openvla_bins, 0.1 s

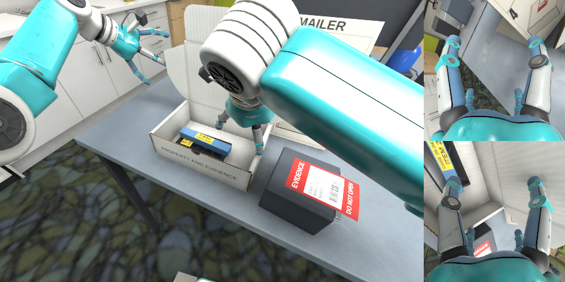R 85 -47 364, 25 18 95, 96 -20 -21, 126, tips 0 -73 123, 73 0 123, 0 73 123, -70 0 124. L -166 -244 516, 56 6 83, 70 51 -51, 126, tips 0 73 123, 73 0 123, 0 -73 123, -73 0 123. Base. Head 14 46. Camera 353, 0 -70 -72

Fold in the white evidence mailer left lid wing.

128 128 129 128 128 128 255 128 128 128 128 128 128 128 128 128 128 128 128 128 128 128 128 128 128 255 128 128 128 128 128 128 128 128 128 128 128 128 128 128 128 128 128
